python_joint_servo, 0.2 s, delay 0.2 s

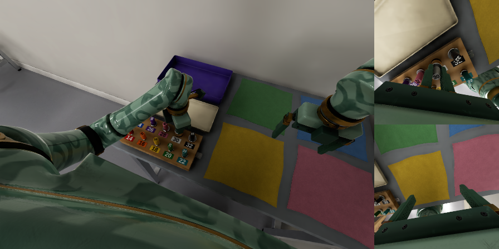R joints 115 40 -122 117 -108 79 -129, 412 -182 182, 0 0 -100, -1 -100 0, 110. L joints 27 24 -36 117 144 161 110, 376 167 75, 0 0 -100, -72 -69 0, 18. Torso joints 357. Base. Camera 122 27 578, 48 20 -86, 39 -92 0
right.servo_j([2.002, 0.701, -2.128, 2.049, -1.886, 1.371, -2.260])
right.gripper.move(0.110)
left.servo_j([0.475, 0.419, -0.624, 2.048, 2.510, 2.817, 1.920])
left.gripper.move(0.018)
torso.move(0.357)
base.move(0.000, 0.000, 0.000)

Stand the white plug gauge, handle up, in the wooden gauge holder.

left.servo_j([0.468, 0.412, -0.620, 2.040, 2.507, 2.806, 1.919])
left.gripper.move(0.015)
